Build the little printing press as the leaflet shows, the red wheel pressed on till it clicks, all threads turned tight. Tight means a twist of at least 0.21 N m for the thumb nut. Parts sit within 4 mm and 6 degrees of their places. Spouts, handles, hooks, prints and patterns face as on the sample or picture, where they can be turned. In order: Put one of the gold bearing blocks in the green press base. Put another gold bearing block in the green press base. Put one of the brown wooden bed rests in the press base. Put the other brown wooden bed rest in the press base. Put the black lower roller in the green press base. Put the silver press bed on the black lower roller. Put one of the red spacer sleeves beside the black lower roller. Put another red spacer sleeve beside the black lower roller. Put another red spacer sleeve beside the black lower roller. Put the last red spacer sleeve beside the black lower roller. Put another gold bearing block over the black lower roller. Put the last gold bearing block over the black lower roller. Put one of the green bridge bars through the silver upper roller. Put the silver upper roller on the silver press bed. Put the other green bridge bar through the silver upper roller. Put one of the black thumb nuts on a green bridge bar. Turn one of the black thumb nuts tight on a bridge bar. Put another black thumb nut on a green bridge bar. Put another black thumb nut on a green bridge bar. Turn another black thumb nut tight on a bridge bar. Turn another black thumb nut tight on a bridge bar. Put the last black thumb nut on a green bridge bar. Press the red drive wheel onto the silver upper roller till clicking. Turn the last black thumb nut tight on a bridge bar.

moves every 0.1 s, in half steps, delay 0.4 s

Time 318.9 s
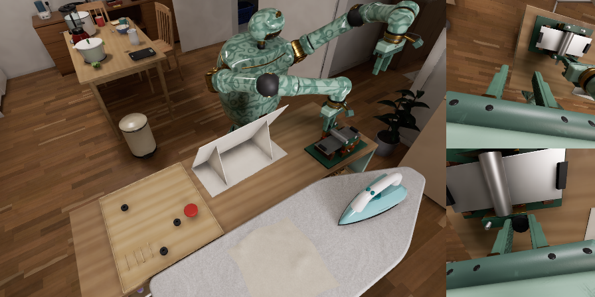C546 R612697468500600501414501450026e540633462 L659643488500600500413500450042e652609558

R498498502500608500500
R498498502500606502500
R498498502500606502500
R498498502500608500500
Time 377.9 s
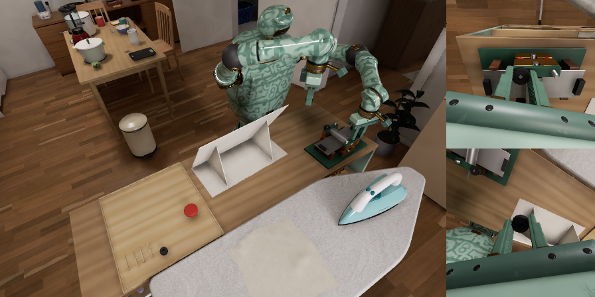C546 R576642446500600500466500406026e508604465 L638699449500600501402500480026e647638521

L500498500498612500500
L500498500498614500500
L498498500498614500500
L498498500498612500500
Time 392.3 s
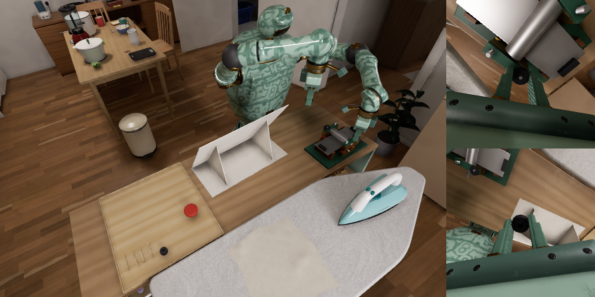C546 R576642446500600500466500406026e508604465 L638700449500600500555500584025e647637521

L500498502500508500500
hold
hold
L500498502500508500500
L500498502500514500500
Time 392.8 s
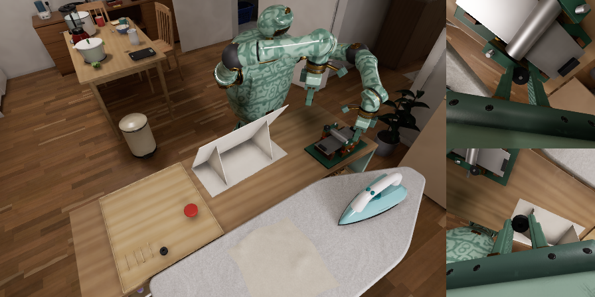C546 R576642446500600500466500406026e508604465 L638700449500600500557500582025e647637521

hold
hold
hold
L500498502500502500513
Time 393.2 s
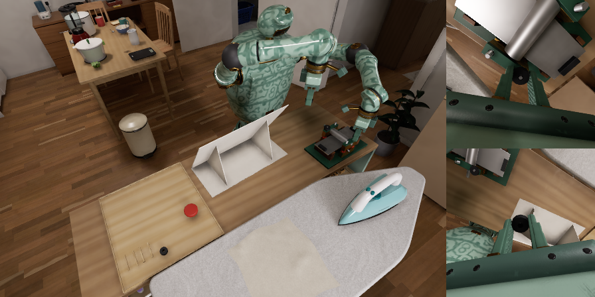C546 R576642446500600500466500406026e508604465 L638700449500600500558500581025e647637521

hold
hold
hold
L498490502
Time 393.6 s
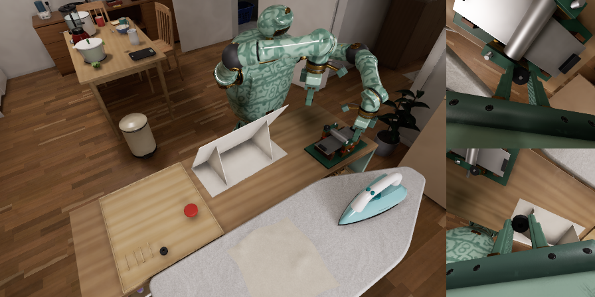C546 R576642446500600500466500406026e508604465 L638700449500600500562500579030e647637521

L498474502
L500448502500494500500
L500420502500482500500
R506502506500498500500 L505406512500472500500
R517512513500492500500 L518408533500466500500
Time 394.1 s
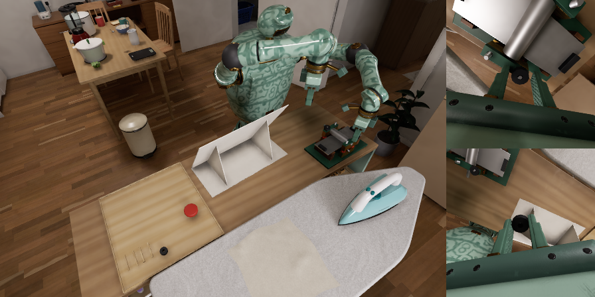C546 R576642446500600500466500406026e508604465 L638699450500600500562500578038e647636521

R541526526500484500500 L533416554500464500504
R564540539500474500500 L544424568500464500500
R579550550500468500500 L548432579500466500500
R585554553500466498500 L550436583502468500500
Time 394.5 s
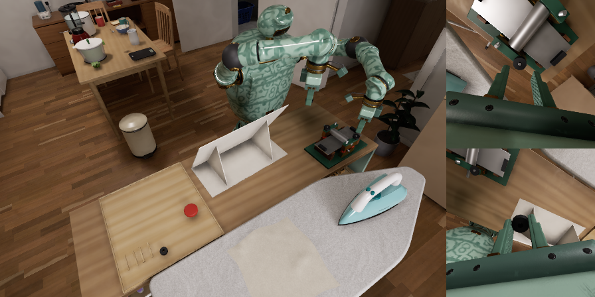C546 R577643446500600500467500406026e508604465 L638684450500600500552500585038e645629523

R585554553500466498500 L552440583502468500500
R583554553500466498500 L552442581502468500500
R583556553498466498500 L552442581500468500500
R585560553498464498500 L552440583500468500500
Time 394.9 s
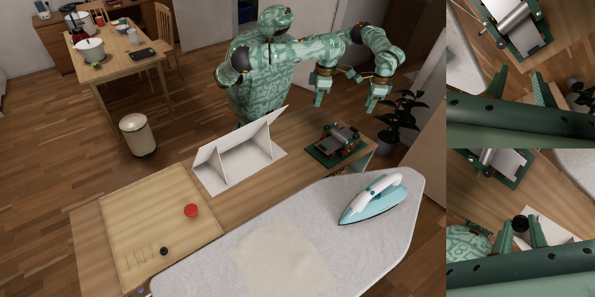C546 R589651453500600500483500401026e518607464 L647668463500600499529501596042e653618536

R581564550500462498500 L550444581502468500500
R576568546500462500500 L546448575502472500500
R558574533500462500500 L537456560502478500500e510492547
R533580520500464498500 L526470541502484500500e508500528
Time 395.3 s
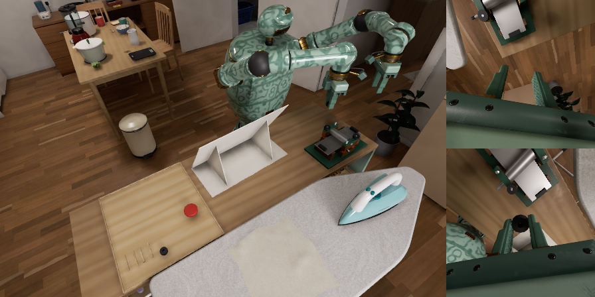C546 R607663464500600500508500400026e534614467 L658655480500600499506501600042e660612552

R514574509500470498500 L513484521
R502556500500482498500 L504494506502496500500
R500536500500492500500
R500518500
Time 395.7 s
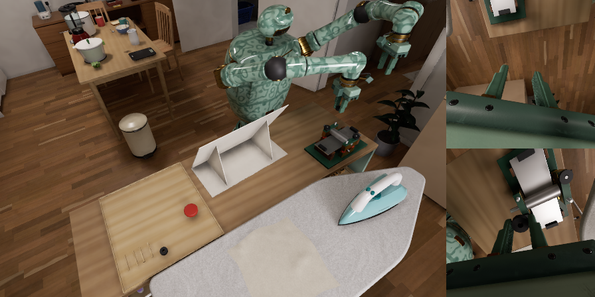C546 R622677474499600501535501406026e550624473 L668644495500600499485501599042e662608566

hold
R498500500
hold
hold
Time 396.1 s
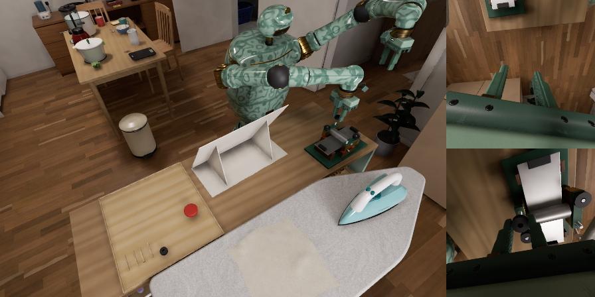C546 R624690475500600501549501413026e551630471 L670642498500600500481500598042e663608567

hold
R498500502
R498502502
R500506502
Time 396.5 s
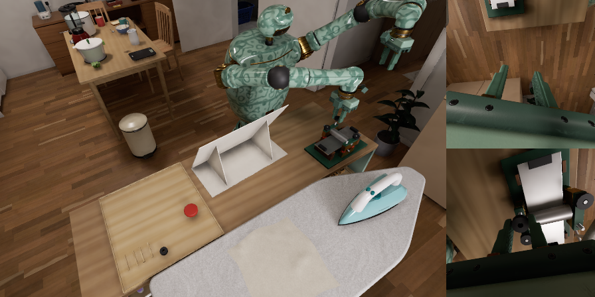C546 R624691475500600501549501413026e552631471 L670642498500600500481500598042e663608567

R500508502
R500508504
R498508502
R498510502 L498498502
R500510500
R500508500
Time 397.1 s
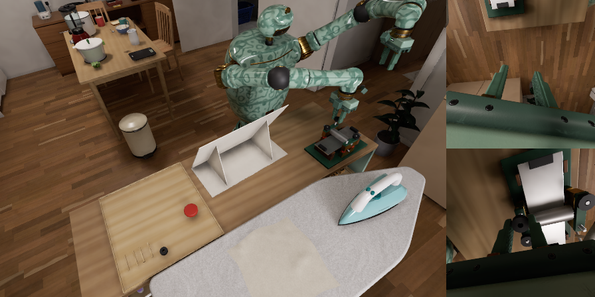C546 R624692475500600501549501413026e552632471 L670642498500600500481500598042e663608567

R500508502
R500512502
R500500500
R500492500
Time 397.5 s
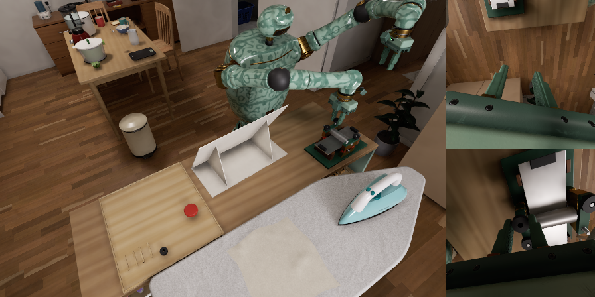C546 R624695475500600501549501413026e552633471 L670642498500600500481500598042e663608567

hold
hold
hold
hold
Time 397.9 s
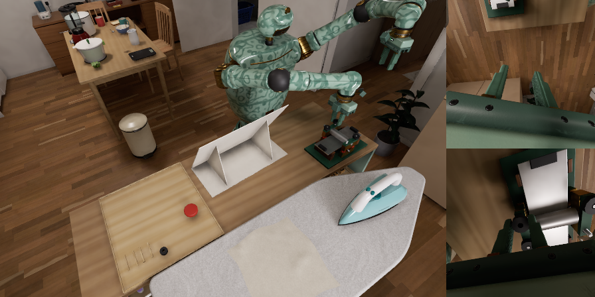C546 R624696475500600501549501413026e552633471 L670642498500600500481500598042e663608567

hold
hold
hold
R498500500
